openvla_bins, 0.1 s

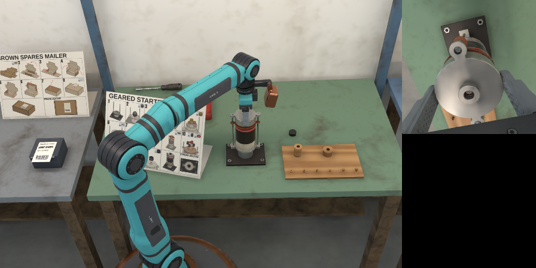R 169 -73 1776, 7 73 68, 3 -68 73, 80. Base. Camera 1391, -7 -73 -68

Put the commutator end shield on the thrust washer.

128 130 130 128 128 128 161 128 128 128
